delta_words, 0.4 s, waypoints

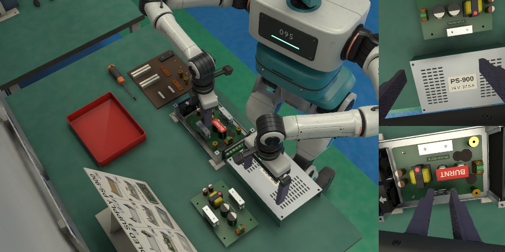R -35 1169 856, 0 100 1, 31 1 -95, 28. L 123 1099 576, 0 100 0, -56 0 83, 128. Base. Camera 1267, -6 81 58, 100 8 0

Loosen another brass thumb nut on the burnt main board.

R right 21 down 9 near 60 tipnear 1 cw 44 L down 1 tipaway 0 B499500500
